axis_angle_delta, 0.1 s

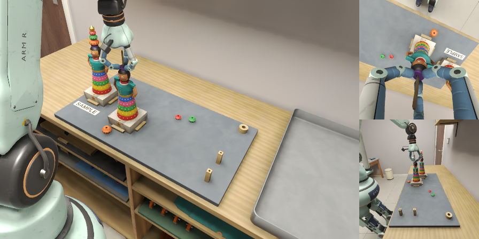R 428 149 249, 7 -5 -100, 14 99 -4, 19, tips 0 -19 132, 15 7 131, -15 7 132. Base. Camera -107 -354 678, 66 35 -67, 52 -85 7

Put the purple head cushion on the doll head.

position: 0.0 0.0 0.9; gripper: 2.6; thumb: 0.0 -0.5 0.0; index: 0.4 0.3 0.0; middle: -0.4 0.3 0.0
base: 0.0 0.0 0.0
